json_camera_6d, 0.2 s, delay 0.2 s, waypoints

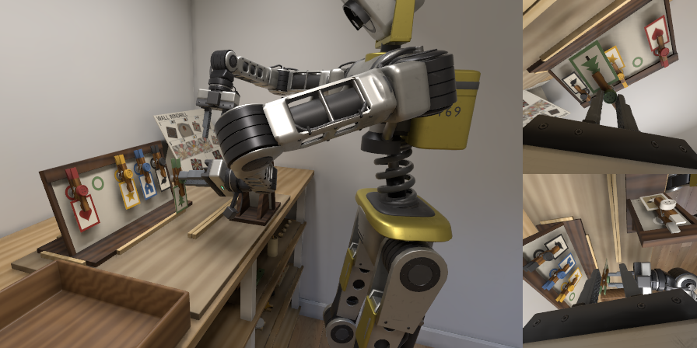R -137 -112 925, -15 99 2, 97 15 -20, 34. L -191 12 836, -94 0 33, -29 -48 -83, 23. Base. Camera 406, 2 -96 -27
{"right": {"position": [-0.137, -0.112, 0.925], "rotation": [0.205, 0.012, 0.979, 0.967, 0.154, -0.204], "gripper": 0.034}, "left": {"position": [-0.191, 0.012, 0.836], "rotation": [-0.158, 0.878, -0.452, -0.288, -0.479, -0.829], "gripper": 0.023}, "base": [0.000, 0.000, 0.000]}

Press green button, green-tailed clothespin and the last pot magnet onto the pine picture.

{"right": {"position": [-0.130, -0.152, 1.009], "rotation": [0.090, 0.215, 0.972, 0.963, 0.231, -0.140], "gripper": 0.034}, "left": {"position": [-0.270, 0.010, 0.798], "rotation": [-0.155, 0.878, -0.453, -0.292, -0.479, -0.828], "gripper": 0.000}, "base": [0.000, 0.000, 0.001]}
